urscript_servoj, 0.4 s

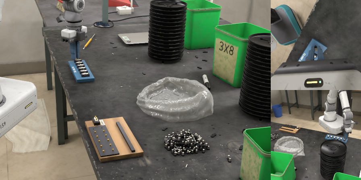R joints -73 24 115 0 42 89, 198 446 803, 0 -1 -100, 27 96 -1, 9. Torso joints 356. Camera 919 -1003 1385, -27 87 -42, 95 31 3
servoj([-1.2704, 0.4102, 2.0023, -0.0004, 0.7376, 1.5486])
rq_move(233)
set_torso([0.356])

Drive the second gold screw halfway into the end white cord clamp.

servoj([-1.2647, 0.3958, 2.0207, 0.0034, 0.7291, 0.6828])
rq_move(232)
